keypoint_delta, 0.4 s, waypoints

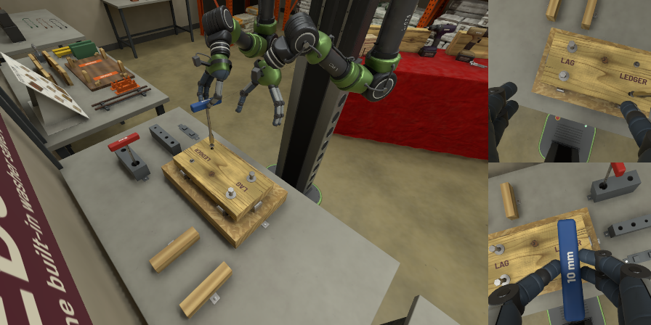R -118 398 649, -37 89 -26, -57 0 82, 17, tips 0 -17 145, 12 18 146, -12 18 146. L 48 388 565, -18 91 -37, -83 7 56, 120, tips 0 69 145, 12 -68 147, -12 -68 147. Base. Camera 1525, 1 73 68, 100 -2 0

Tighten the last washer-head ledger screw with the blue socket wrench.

R499515501491501511508501487t500510497i500492498m500492498 L500500500503500497496501502t500500501i500500500m500500500 B500500500
